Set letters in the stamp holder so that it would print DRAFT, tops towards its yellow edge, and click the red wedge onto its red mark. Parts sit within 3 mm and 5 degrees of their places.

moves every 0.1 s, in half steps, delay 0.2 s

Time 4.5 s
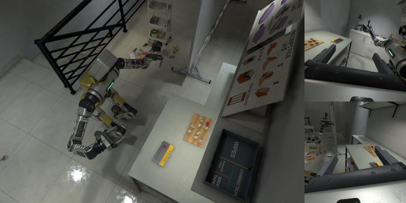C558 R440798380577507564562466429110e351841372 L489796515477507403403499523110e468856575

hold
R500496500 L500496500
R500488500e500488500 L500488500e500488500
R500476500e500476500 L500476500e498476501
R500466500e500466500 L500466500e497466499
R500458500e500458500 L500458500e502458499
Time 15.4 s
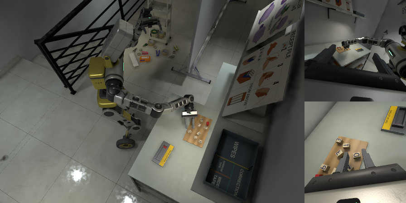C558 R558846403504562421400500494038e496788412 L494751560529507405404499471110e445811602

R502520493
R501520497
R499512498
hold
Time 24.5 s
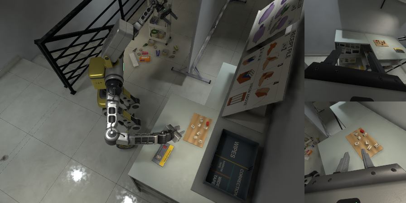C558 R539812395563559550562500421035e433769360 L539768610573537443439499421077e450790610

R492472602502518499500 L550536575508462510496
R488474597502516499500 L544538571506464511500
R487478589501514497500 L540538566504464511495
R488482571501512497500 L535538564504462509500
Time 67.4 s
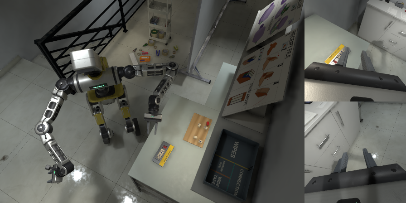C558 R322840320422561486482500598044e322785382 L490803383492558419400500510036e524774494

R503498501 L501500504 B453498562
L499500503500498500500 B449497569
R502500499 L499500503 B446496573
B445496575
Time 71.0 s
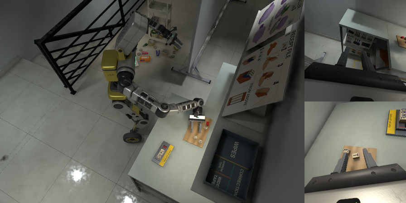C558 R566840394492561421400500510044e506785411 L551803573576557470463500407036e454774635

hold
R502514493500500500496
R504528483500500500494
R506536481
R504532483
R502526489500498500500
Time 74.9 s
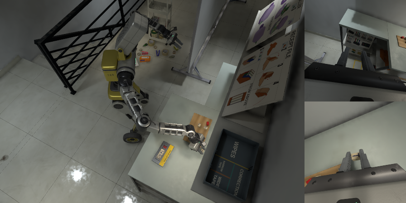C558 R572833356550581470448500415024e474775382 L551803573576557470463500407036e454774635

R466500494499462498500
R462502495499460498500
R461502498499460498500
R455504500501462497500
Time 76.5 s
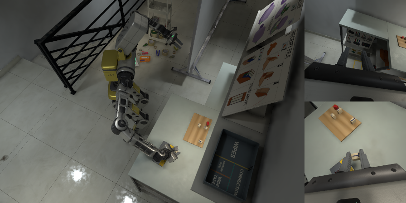C558 R528837361558571540556500417024e442768376 L551803573576557470463500407036e454774635

R429508523508464493500e489504498
R431508522508466493500e495504498
R434508519507468495500e499502498
R448508515505474496500e501504497
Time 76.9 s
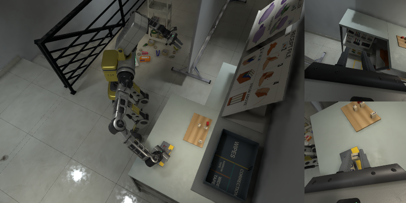C558 R513838365549565558576500435024e439768376 L551803573576557470463500407036e454774635

R466506511506482498500
R483504506504490499500
R494502502
hold
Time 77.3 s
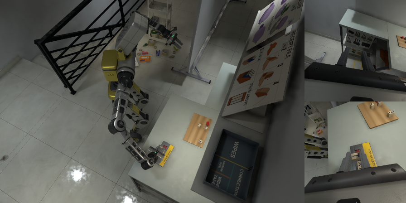C558 R504840368542561567585500447024e439769376 L551803573576557470463500407036e454774635

hold
R514510508
R525520516499500503500
R526522518
R518518514
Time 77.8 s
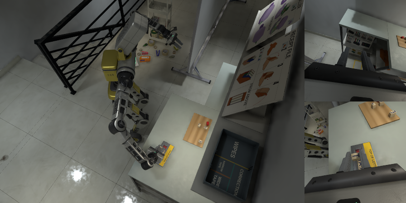C558 R506841369542561567585500447024e441769376 L551803573576557470463500407036e454774635

R509516507
R505518502
R502518499
R500518500
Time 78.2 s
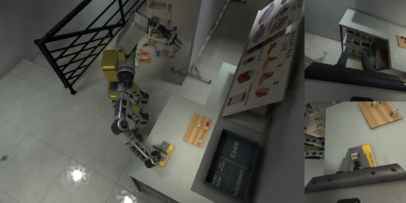C558 R510845371541562567585501447024e444771376 L551803573576557470463500407036e454774635

R500518500
R500516500
R499512498
R499510496
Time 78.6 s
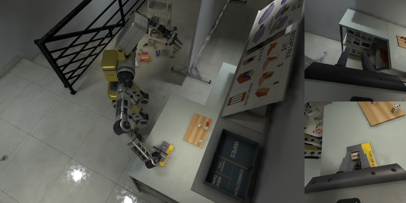C558 R510849371541562567585501447024e447772376 L551803573576557470463500407036e454774635

R496508495
R496504495
R496504495498500501500
hold
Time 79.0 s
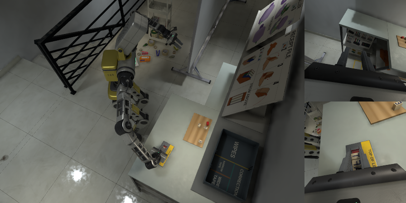C558 R509851371541561567585500448024e448773376 L551803573576557470463500407036e454774635

hold
R499504496498500501511
hold
hold
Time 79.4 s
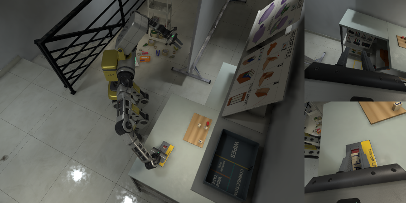C558 R509851370541562567585500448035e448773376 L551803573576557470463500407036e454774635

hold
R500488500
R500466500
R512450504500504500500
R532448511501510502500
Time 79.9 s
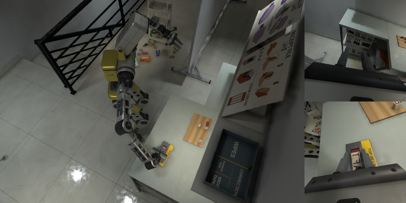C558 R509849370541562567585500448035e446772376 L551803573576557470463500407036e454774635

R559454520499518503500
R585460526498524501500
R598464531498528501500
R602466532498530501500
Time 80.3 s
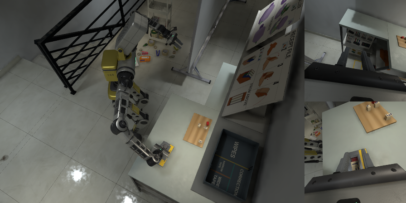C558 R519839373547563562580500439035e442769376 L551803573576557470463500407036e454774635

R602468532498532501500
R602472536499534503500
R599482541497536503500
R595492547497538503500
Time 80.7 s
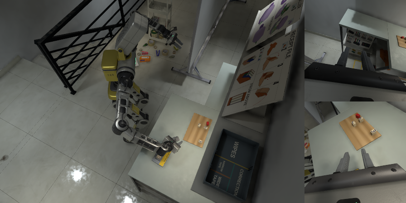C558 R541832380559564549564500423035e446770376 L551803573576557470463500407036e454774635

R588502550499536503500
R579508549499534503500
R569514547499532503500
R560518546498530501500e557506510
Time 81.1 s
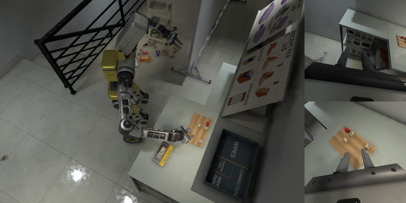C558 R561830391568567531541500409035e456773377 L551803573576557470463500407036e454774635

R556522545498530501500
R552522547499528503500
R549528545500528504500
R549528544501530502500
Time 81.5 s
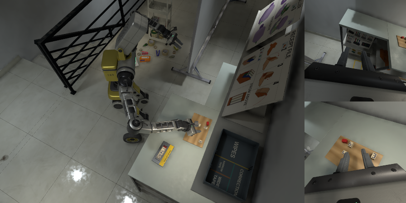C558 R574834401572568515520499402035e469775380 L551803573576557470463500407036e454774635

R547528546500530500500
R546530547500528500500
R540528543501526502500
R531524535499522503500
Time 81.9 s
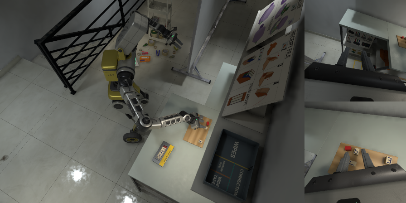C558 R585840412572569499499500400035e483781387 L551803573576557470463500407036e454774635

R520516524498514501500
R509508512500506500500
hold
hold
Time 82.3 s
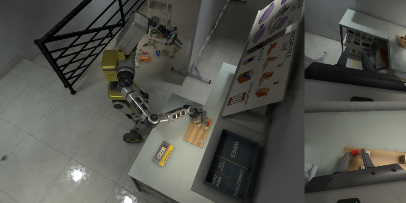C558 R591845419571570489486499401035e490785393 L551803573576557470463500407036e454774635

hold
R512510498
R523518498500498500500
R521522499
